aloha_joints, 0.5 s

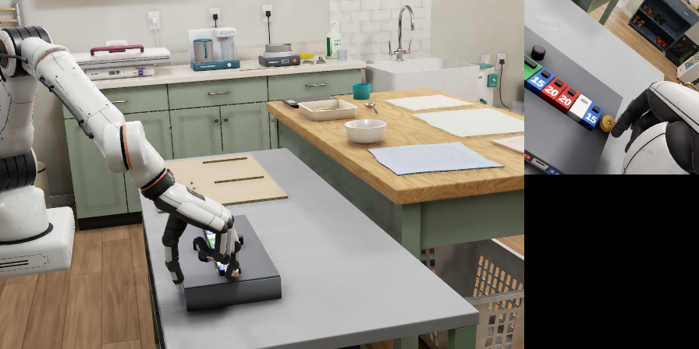R joints 62 30 86 22 60 -98, 464 -509 81, -5 0 -100, 100 -2 -5, 50, tips 21 18 176, 20 117 177, 9 62 105, -14 57 94, -30 55 85. Torso joints 405. Base. Camera 334 -1684 605, 20 94 -27, 97 -23 -5
[1.075, 0.532, 1.509, 0.387, 1.046, -1.707, 0.37, 0.021, 0.018, 0.176, 0.020, 0.117, 0.177, 0.009, 0.062, 0.105, -0.014, 0.057, 0.094, -0.030, 0.055, 0.085, 0.405, 0.000, 0.000, 0.000]

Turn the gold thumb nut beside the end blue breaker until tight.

[1.070, 0.577, 1.437, 0.360, 1.078, -1.693, 0.35, 0.022, 0.019, 0.176, 0.022, 0.114, 0.178, 0.009, 0.062, 0.105, -0.014, 0.057, 0.094, -0.029, 0.055, 0.085, 0.405, 0.000, 0.000, 0.000]
